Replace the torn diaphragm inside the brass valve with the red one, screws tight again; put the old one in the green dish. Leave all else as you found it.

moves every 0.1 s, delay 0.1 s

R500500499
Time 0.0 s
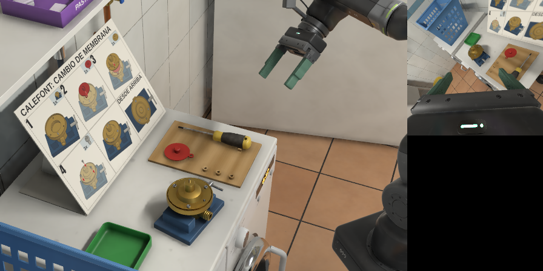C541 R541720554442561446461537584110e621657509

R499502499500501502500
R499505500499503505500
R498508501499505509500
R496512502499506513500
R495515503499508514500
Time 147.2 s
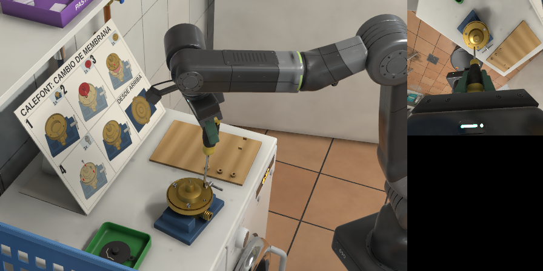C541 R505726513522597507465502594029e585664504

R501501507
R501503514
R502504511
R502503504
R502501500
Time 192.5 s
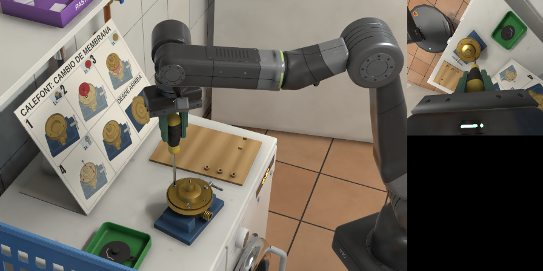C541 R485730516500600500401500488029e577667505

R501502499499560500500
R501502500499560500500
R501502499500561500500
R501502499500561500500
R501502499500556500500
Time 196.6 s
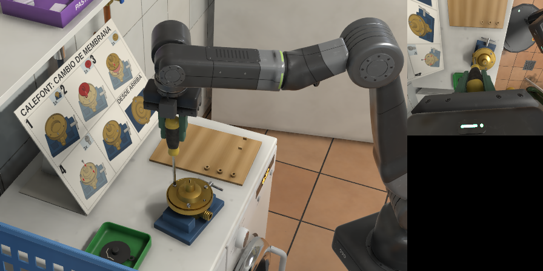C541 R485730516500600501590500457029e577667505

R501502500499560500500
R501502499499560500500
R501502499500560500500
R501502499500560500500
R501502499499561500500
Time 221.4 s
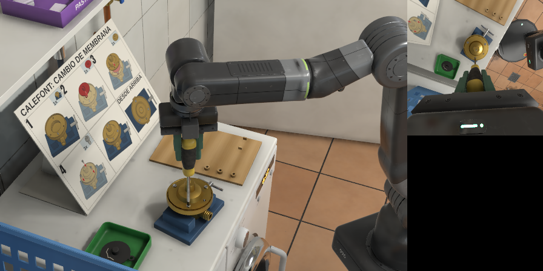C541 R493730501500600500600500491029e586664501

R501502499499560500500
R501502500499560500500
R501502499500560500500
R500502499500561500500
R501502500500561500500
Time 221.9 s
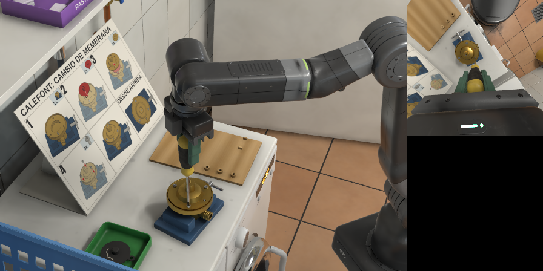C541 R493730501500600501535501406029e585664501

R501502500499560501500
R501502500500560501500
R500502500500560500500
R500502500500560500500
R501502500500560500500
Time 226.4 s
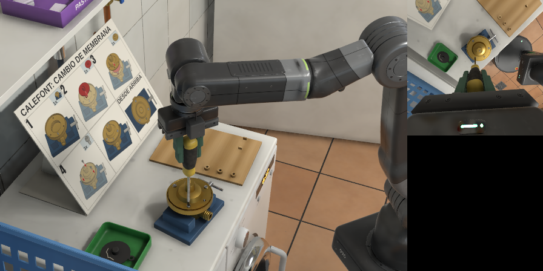C541 R493730501500600500597500524029e585664501

R501502499500560500500
R501502499500560500500
R501502499500560500500
R501502500499560501500
R501502500499560501500
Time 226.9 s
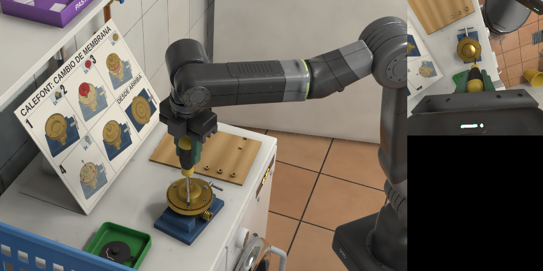C541 R493730501500600501564500423029e585664501

R500502500500560500500
R500502499500560500500
R501502499500560500500
R501502500500560501500
R501502500500560501500
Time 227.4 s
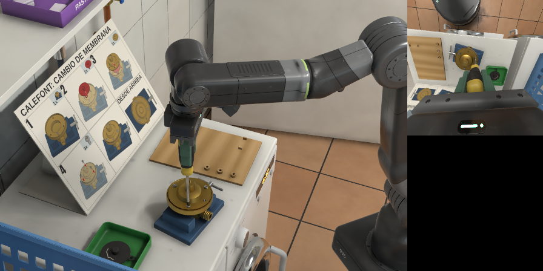C541 R493730500500600500459500409029e585664501

R500502500500560500500
R500502500500561500500
R501502500500561500500
R501502500500560501500
R501502500500560501500
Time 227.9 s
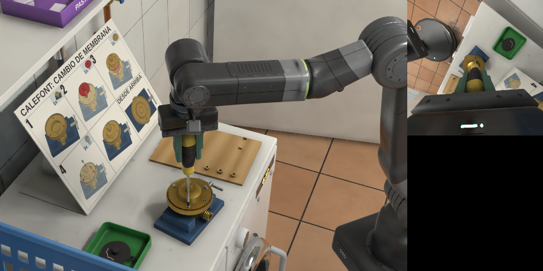C541 R493730500500600500400500498029e585664501

R501502500500560500500
R501502500500560500500
R501502500500560500500
R501502500500556500500
R501502500500535500500
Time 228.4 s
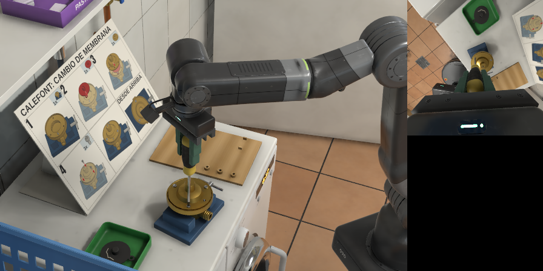C541 R493730501500600500458500591029e586664501

R501502500500513500500
hold
hold
R500498499
R500495499500496500500
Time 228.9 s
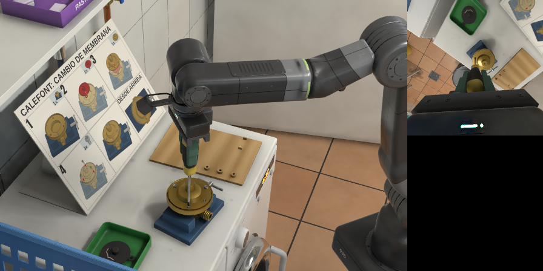C541 R493730500500600500463500593029e586664501

R500495500500476500500
R502497500500453500500
R502499500500443500500
R502499499500441500500
R502499500500441500500
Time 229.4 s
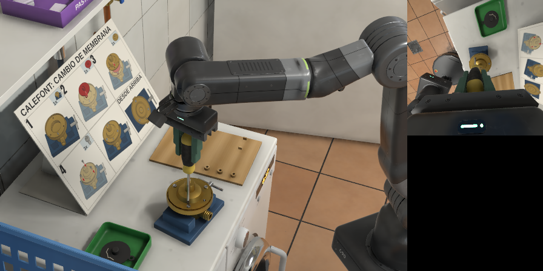C541 R493729500500600500404500526029e586664501

R502499500500441500500
R501499500500441499500
R501499500500441499500
R501499500500440500500
R502499501500440500500
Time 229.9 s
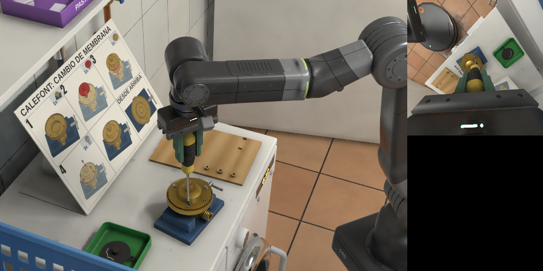C541 R493729500500600500435500424029e585664501

R502499501500441500500
R501499500500441500500
R501499500500441500500
R501499500500441500500
R501499501500441500500
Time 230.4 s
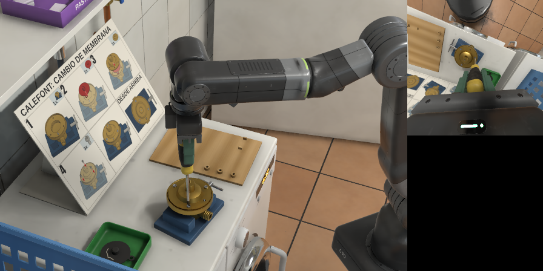C541 R493729501500600500529500404029e585664501

R501499501500440500500
R501499500500440500500
R501499500500441500500
R501499500500441500500
R501499500500441500500
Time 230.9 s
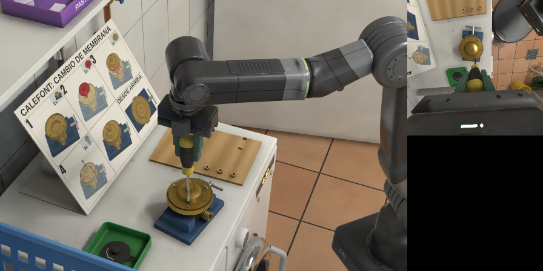C541 R493729501500600500599500485029e585664501

R501499500500441500500
R501500500500445500500
R501503500500465500500
R501505500500492501500
R501503500500523501500
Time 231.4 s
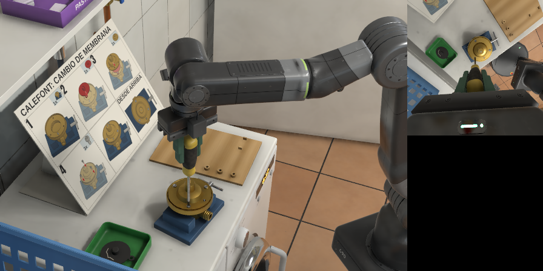C541 R493730501500600500584500555029e585664501

R501502500500547500500
R501502499500558500500
R501502499500560500500
R501502499499560500500
R501502499499560500500
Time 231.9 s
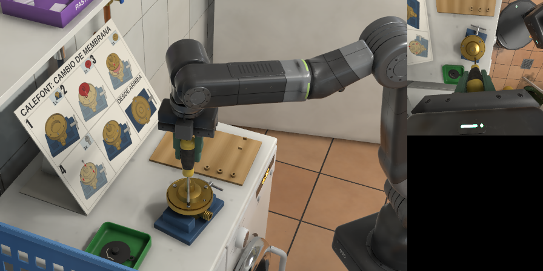C541 R493730501500600501591500459029e585664501

R501502499499560500500
R501502499500560500500
R501502499500561500500
R501502500499561501500
R501502500499560501500
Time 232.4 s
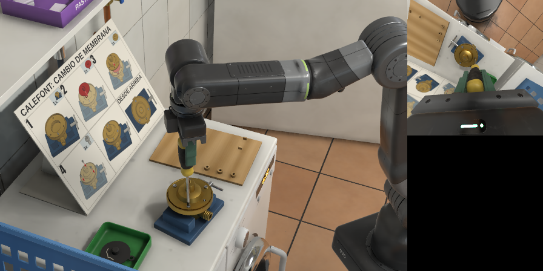C541 R493730501500600500502500400029e585664501

R500502500500560500500
R500502499500560500500
R500502500500560500500
R501502500500561501500
R501502500500561501500
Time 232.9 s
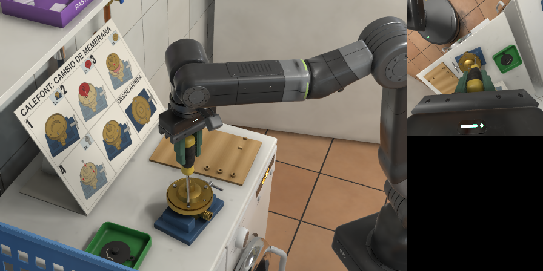C541 R493730501500600500411500455029e585664501

R501502500500560501500
R500502500500560500500
R500502500500560500500
R501502500500561500500
R501502500500561500500
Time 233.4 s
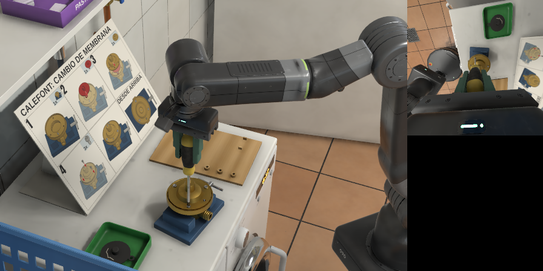C541 R493730501500600500421500561029e585664501

R501502500500556500500
R501502500500535500500
R501502500500513500500
hold
hold
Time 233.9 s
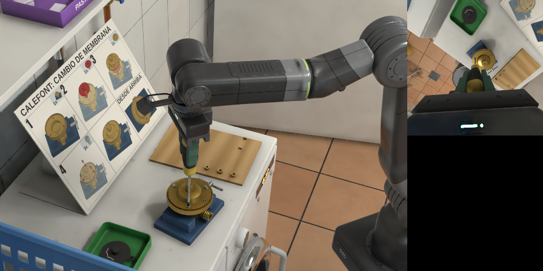C541 R493730501499600500463500593029e586664501

R500498499
R500495499500497500500
R501495499500476500500
R502497500500453500500
R502498500500443500500
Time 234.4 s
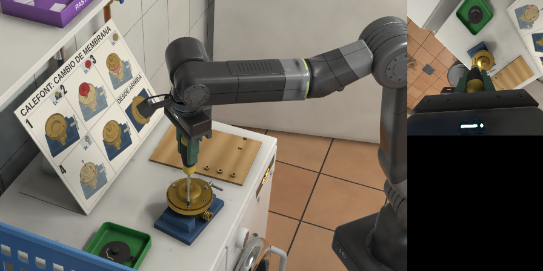C541 R493729500500600500424500566029e585664501

R502499500500441500500
R502499500500441500500
R501499500500441500500
R501499500500440500500
R502499500500440500500
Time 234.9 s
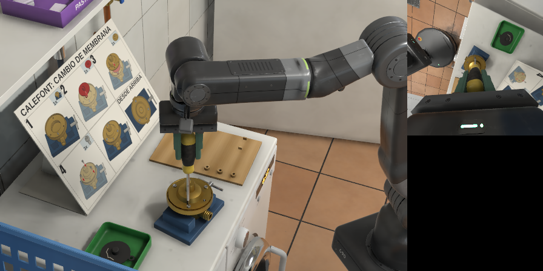C541 R493729500500600500404500471029e586664501

R502499500500441500500
R502499500500441499500
R501499501500441499500
R501499501500441500500
R502499501500441501500
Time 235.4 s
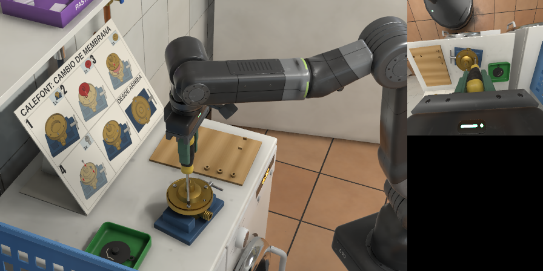C541 R493729501500600500496500400029e585664501

R502499500500441500500
R501499500500440500500
R500500500500440500500
R501499501500441500500
R501499501500441500500
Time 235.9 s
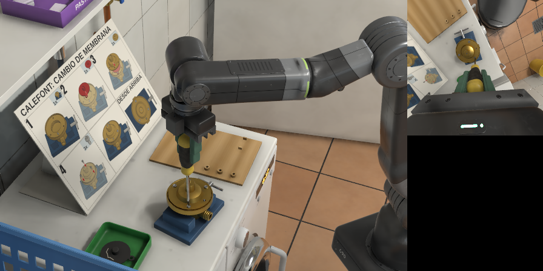C541 R493729501500600500582500443029e585664501

R501499500500441500500
R500499500500441500500
R500499500500441501500
R501500500500445501500
R502502500500465500500
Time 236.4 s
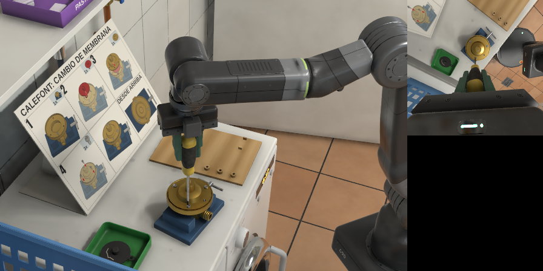C541 R493729501500600500585500553029e586664501

R501505500500491500500
R501504500500523500500
R501502500500548500500
R501502499500558500500
R501502499500560500500
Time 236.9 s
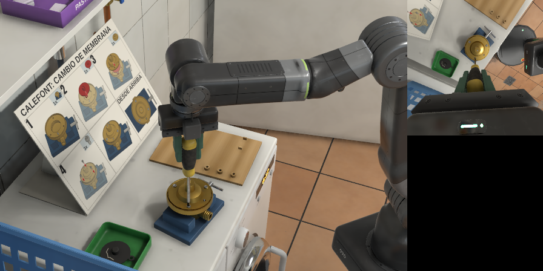C541 R493730501500600500600500502029e585664501

R501502499500560500500
R501502499500560500500
R501502499500560501500
R501502499499560501500
R500502500499560501500
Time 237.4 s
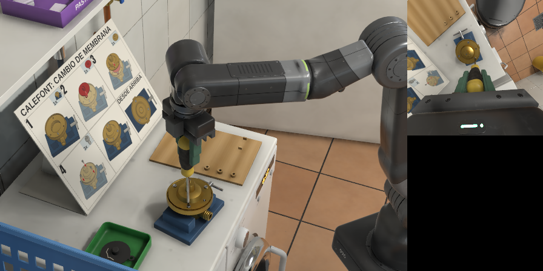C541 R493730501500600501545501411029e585664501

R500502500499560500500
R500502499500561500500
R500502499500561501500
R501502500500560501500
R500502500500560501500
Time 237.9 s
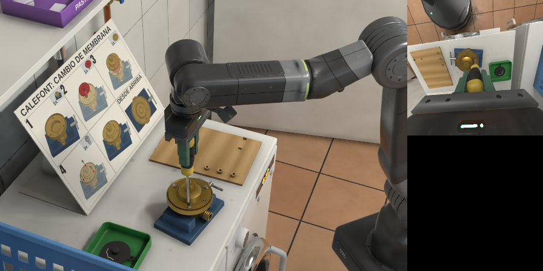C541 R493730500500600500439500421029e585664501

R500502500500560500500
R500502500500560500500
R501502500500560501500
R501502500500560501500
R501502500500561500500
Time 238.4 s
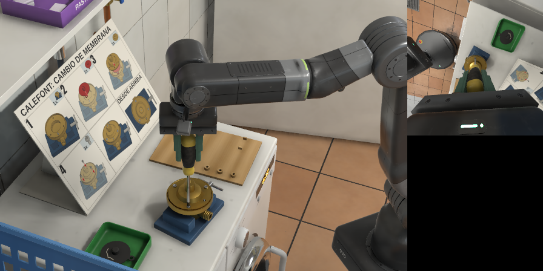C541 R493730500500600500405500531029e586664501

R500502500500561500500
R501502500500560500500
R501502500500556500500
R501502500500535500500
R501502500500513499500
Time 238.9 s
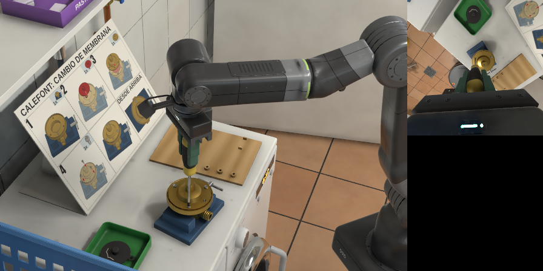C541 R493730501499600500462500592029e586664501

hold
hold
R501498499
R500495499500497500500
R500495499500477500500
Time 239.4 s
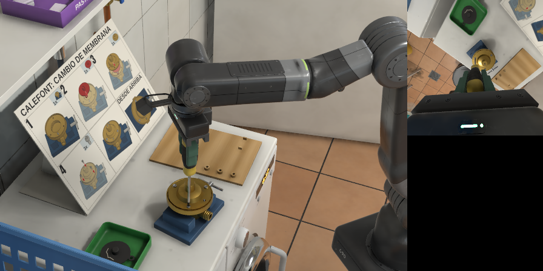C541 R493730500500600500461500592029e585664501

R502497500500456500500
R502499500500446500500
R502499499500445500500
R502499499500445500500
R502499500500444500500
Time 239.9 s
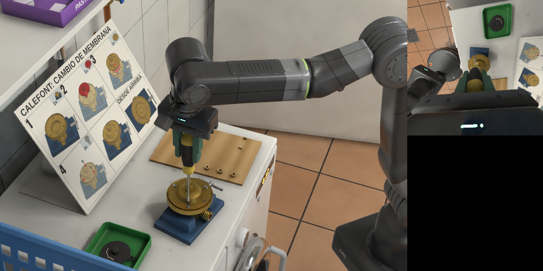C541 R493729500500600500402500522029e585664501

R502499500500444500500
R502499500500445500500
R501499500500445500500
R501499501500444500500
R502499501500444500500
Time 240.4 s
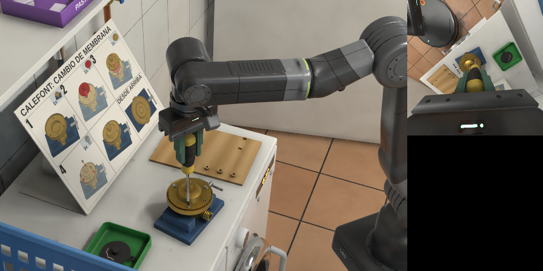C541 R493729500500600500433500426029e586664501

R502499501500445500500
R501499501500445500500
R501499500500444500500
R501499500500444500500
R501500501501448500500
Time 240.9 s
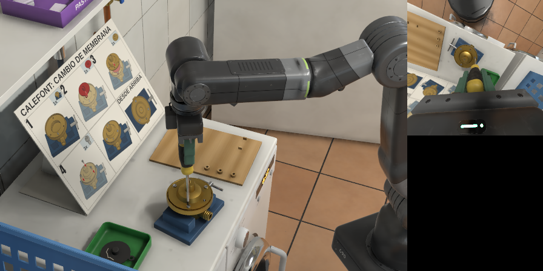C541 R493729500500600500531500405029e586664501

R501503501501468500500
R501505500500493500500
R502503499500521500500
R501502499500543500500
R501502499500554500500
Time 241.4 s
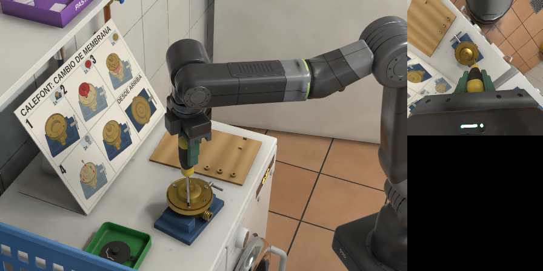C541 R493730501500600501527501404029e586664501

R500502500500556500500
R500502500500556500500
R500502500500556500500
R501502500500555501500
R501502500500555501500
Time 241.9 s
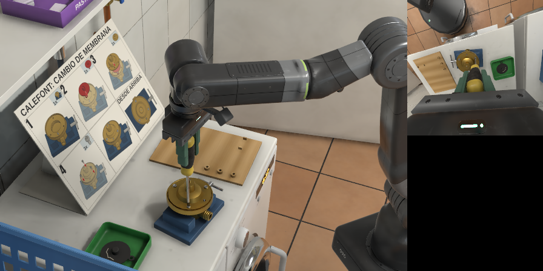C541 R493730500501600500431500427029e585664501

R500502500500556501500
R500502500500556500500
R500502500500556500500
R501502500500556500500
R501502500500556500500
